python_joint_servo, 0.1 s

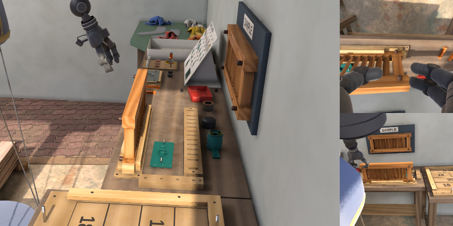R joints 112 11 -122 129 -60 -26 113, 618 52 207, 43 11 -90, -3 99 11, 50, tips 0 -37 160, 15 35 161, -15 36 162. Torso joints 826. Base. Camera 909 -1468 698, -3 91 -41, 100 5 4
arm.servo_j([1.948, 0.187, -2.130, 2.258, -1.040, -0.452, 1.979])
arm.gripper.move(0.050)
arm.move_thumb(0.000, -0.037, 0.160)
arm.move_index(0.015, 0.035, 0.161)
arm.move_middle(-0.015, 0.036, 0.162)
torso.move(0.826)
base.move(0.000, 0.000, 0.000)

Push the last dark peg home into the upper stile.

finish()
